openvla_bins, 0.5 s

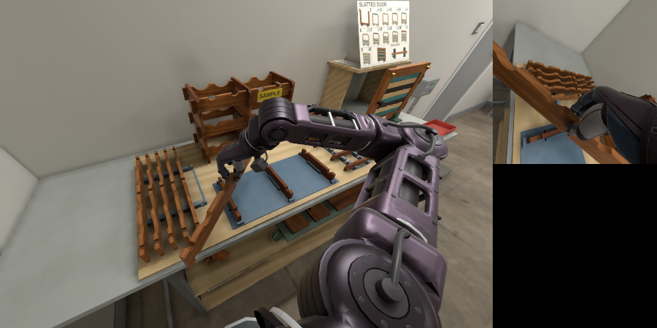R -37 34 459, 2 72 69, -94 -23 27, 7, tips 12 30 104, 19 49 105, 4 49 105, -8 36 47, -18 35 43. Base. Head -42 42. Camera 1353, 0 -74 -67

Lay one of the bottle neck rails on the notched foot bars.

191 113 150 132 183 176 0 128 128 128 128 128 128 128 128 128 128 128 128 128 128 128 128 128 128 128 128
